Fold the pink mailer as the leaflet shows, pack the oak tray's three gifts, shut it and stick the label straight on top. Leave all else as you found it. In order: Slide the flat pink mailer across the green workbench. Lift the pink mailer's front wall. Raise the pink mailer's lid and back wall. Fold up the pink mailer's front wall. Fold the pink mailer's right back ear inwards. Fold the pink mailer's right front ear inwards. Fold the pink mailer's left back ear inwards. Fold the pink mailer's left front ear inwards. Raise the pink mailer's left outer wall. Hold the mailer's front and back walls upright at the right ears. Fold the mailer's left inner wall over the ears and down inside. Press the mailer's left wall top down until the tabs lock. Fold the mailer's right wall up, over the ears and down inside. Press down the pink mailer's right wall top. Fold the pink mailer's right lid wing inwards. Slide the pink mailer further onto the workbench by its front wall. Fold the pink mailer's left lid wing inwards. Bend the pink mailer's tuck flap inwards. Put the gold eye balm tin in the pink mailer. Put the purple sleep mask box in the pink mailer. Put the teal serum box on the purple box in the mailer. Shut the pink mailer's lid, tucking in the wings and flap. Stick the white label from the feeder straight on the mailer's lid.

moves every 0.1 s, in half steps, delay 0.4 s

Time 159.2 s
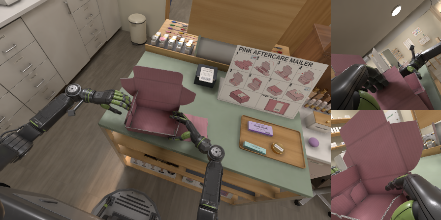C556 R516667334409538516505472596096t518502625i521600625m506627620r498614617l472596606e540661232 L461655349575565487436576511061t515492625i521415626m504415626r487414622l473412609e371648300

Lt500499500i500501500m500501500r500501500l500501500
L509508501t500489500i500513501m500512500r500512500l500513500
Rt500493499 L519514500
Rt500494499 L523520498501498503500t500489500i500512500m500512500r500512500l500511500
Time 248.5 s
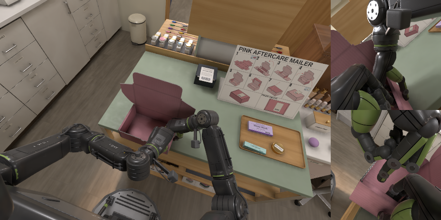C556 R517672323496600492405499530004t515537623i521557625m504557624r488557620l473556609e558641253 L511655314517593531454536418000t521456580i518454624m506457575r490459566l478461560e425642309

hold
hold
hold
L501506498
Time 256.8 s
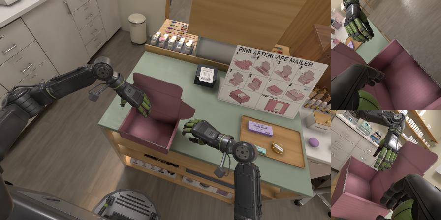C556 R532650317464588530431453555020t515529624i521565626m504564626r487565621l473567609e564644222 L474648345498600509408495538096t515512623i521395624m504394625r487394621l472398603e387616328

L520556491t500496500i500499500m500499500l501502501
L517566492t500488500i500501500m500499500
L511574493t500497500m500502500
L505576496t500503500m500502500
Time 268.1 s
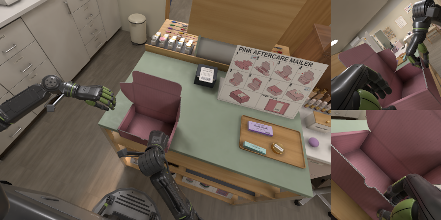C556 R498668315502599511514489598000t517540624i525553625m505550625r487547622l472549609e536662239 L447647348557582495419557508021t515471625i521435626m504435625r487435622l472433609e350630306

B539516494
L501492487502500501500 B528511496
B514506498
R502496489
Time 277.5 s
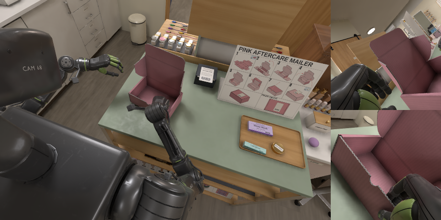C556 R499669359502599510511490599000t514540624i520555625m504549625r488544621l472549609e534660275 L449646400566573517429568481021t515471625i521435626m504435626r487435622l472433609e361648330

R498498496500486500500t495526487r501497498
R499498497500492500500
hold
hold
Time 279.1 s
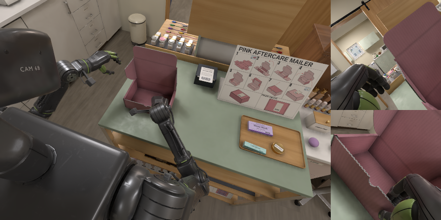C556 R497670359500599511495489599000t514540623i520554625m504550625r488545621l472549609e537659273 L449631400530583546456555429041t515481625i521425626m504425626r487425622l472423609e378656329

L583484484491492506500e550450548
L577496480490498505500e534450543
L572500479491500504500e530454535
L547500485e518470521
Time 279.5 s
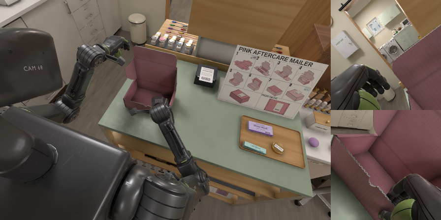C556 R497670359500599511495489599000t514540623i520554625m504549625r488545621l472549609e537659273 L464620405515588545474548416041t515481625i521425626m504425626r487425622l472423609e405648345

Rt493525488m501491495
hold
hold
Rm499492496
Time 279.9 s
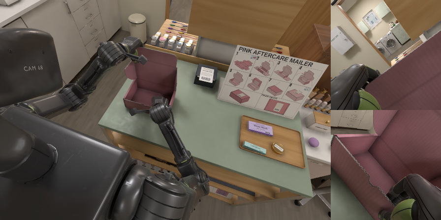C556 R497670359500599511495489599000t514540623i520554625m504550625r488545621l472549609e537659273 L478620402511591540474542413041t515481625i521425626m504425626r487425622l472423609e411639353

hold
Lt500487500i500512500m500511500r500511500l500511500
L500498500t500486500i500513500m500513500r500512500l500512500e496494507
Rm499491495 Lt500487500i500514500m500513500r500513500l500512500e491488511
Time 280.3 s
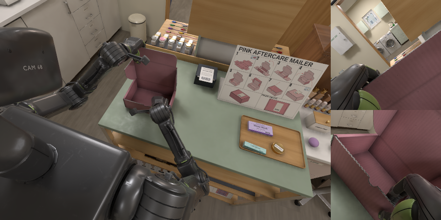C556 R497670359500599511495489599000t514540624i520554625m506550625r488545621l472549609e537659273 L478620402512591540474542413041t515481625i521425626m504425626r487425622l472423609e411638353

L502498501t500496499i500503499m500501499l500507500e488486511
L502496501498500499500t500497499i500504499m500504499l500503500e492488509
R502508497i500479490m502491494 L501498503t500496499i500504499m500502499r500502500l500502500
Lt501491498i500507499m500504500
L500498500t500500501i500501500
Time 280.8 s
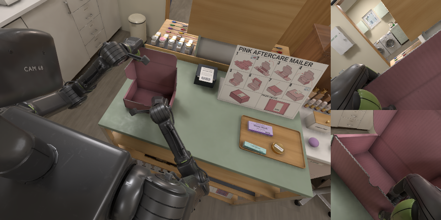C556 R497670359500599511495489599000t513540623i520554625m504550625r488545621l472549609e537659273 L478621402512591540474542413013t515467625i521439626m504439626r487438622l472436609e409637354

L500498500504500500500t500499499m500501500r500504500l500505500
L500498500511500497500t500494498i500501500
L499500497521500492500i500503499e483526482
L499502494535500489500m500501499r500502500
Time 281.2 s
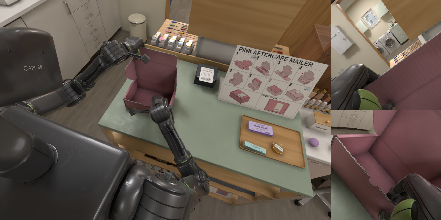C556 R497670359500599511495489599000t513540623i520554625m507550625r488545621l472549609e537659273 L478621403512591539474541413005t515463624i521444625m504441625r487441622l472439609e409636355

L499506494546500487500m500501500r500502500l500501500
L498508499555500485500t501495499i500501500
L499510502557500484500
L500514504558500482500t500495499i500501500
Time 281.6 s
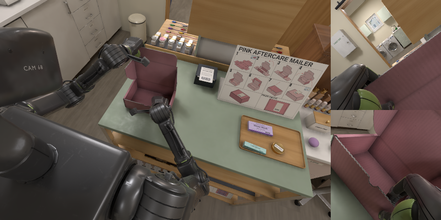C556 R497670359500599511496489599000t513540624i520554625m507550625r488545621l472549609e537659273 L478621403515586549476552418005t515463624i521444624m504442625r487445622l472444609e405641352

L501518506558500482500t500497499i500501500e463534458
L501518506557500484500t500498499m500499500e474524467
L503518507551500487500t500499500i500501500e485516479
L502516504539502491500t500499500
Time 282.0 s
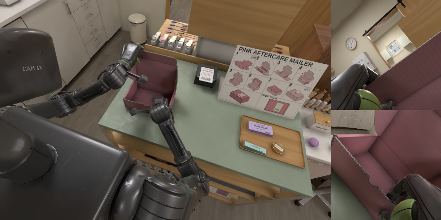C556 R497670359500599511496489599000t513540623i520554625m507550625r488545621l472549609e537659273 L479621404523559578484581444006t515464624i521443625m504443625r487446622l472444609e395650343

L502512504526502493500t500498499
Lt500498499
L502506501506500499500
Rt494525488m498490494r501496498 L502504501t501497500i500503499r500501499
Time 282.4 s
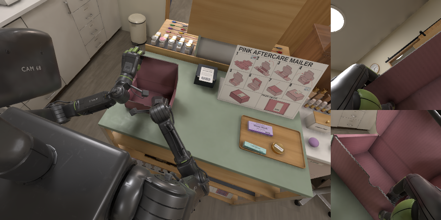C556 R497670359500599511496489599000t513540623i520554625m507550625r488545621l472549609e537659273 L479623405527523593494597478007t515464624i521442625m504442625r487446622l472444609e391653338

Lt501495499m500501500
Li500503499
Ri500479489m501491495 Lt501497499
L502502501497498501500t501499500i500501500
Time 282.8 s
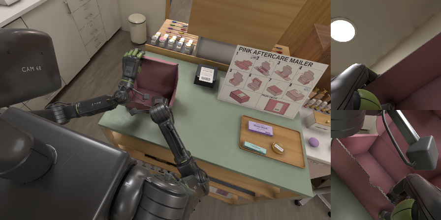C556 R497670359500599511496489599000t513540624i520554625m507550625r488545621l472549609e537659273 L479623405529514595496599486007t515464624i521441625m504442625r487446622l472444609e391653338

L500500500493498503500t500500501i500499500m500499500r500501500
L499496497491498504500t500502500i500498500m500497500r500498500l500498500
L498496496488498504500t500504500i500496500m500495500r500496500l500495500
L498496496486500503500t500510499i500491500m500491500r500486500l500487500
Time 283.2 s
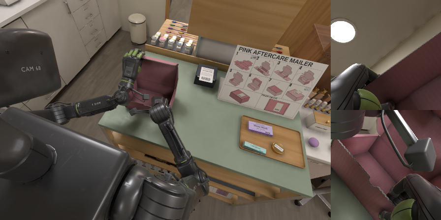C556 R497670359500599511495489599000t513540623i520554625m503549624r489545621l472549609e537659273 L479623405529514595496599486005t515463624i521443625m504443625r487446622l472444609e391653338

L498496496486500503500t500517500i500483500m500486501r500482500l500481500
L490492496482498505500t500514500i500483499
L478488498474498507500i499488499m500493500r500492500l501491500
L460482500468500510500i499494499
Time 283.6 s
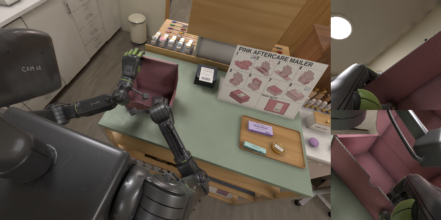C556 R497670359500599511495489599000t513540623i520554625m503549624r489545621l472549609e537659273 L479623405528523593494597478013t515466624i521438625m504439625r487443622l472441609e391654338

L439478504462500512500i500501501
R502506497 L422480508459500512500i500505501e446460530
R502504497 L414488509459502512500i500506501e430450532
R503500499 L410496507455504514500t498499500i500504500
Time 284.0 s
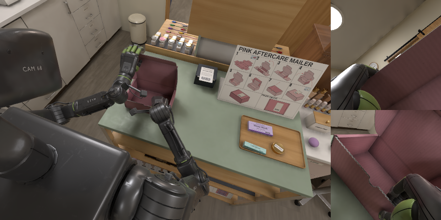C556 R497670359500599511495489599000t513540623i520554625m503549624r489545621l472549609e537659273 L476622404526539588489592463044t515481624i521419624m504426625r487426622l472423610e389652339

R504498505 L417504500450506516500
R507496511500502500500 L427510492446508518500
R507496516500504500500 L434518484445510520500
R507496519500504500500 L439526480448516522500
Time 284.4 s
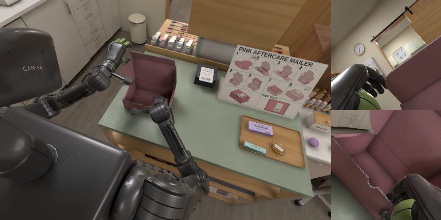C556 R497670359500599511495489599000t513539624i520553625m503550625r488546621l472549609e537659274 L459620406522565573481576438043t515482624i521423625m504425625r487425622l473422610e375643345

R508496521500504500500 L449534475455526519500
R505496518t496525488r501494496 L460540470464538515500
R504496509503502499500 L469548464475548513500
L480542468486544508500
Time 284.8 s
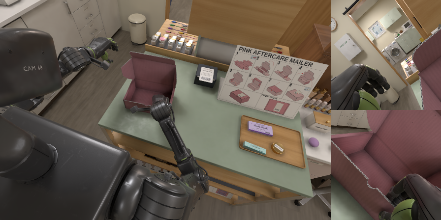C556 R498670362500600510497490599000t512539624i520553624m503550625r488546621l472549609e537658277 L442624403515590541467543416042t515481624i521424625m504425625r487425622l473422610e364632348

L491522480493524503500
hold
hold
hold
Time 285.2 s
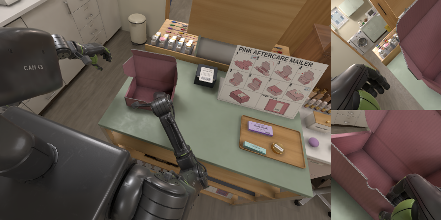C556 R499669365501599511499489599000t512539624i520553624m503550625r488547621l472549609e536658278 L434634396511598515440519423042t515481624i521424625m504425625r487425622l473422610e352627342

hold
R501498498500504500500
R501500498500510500500
R504500498500510500500
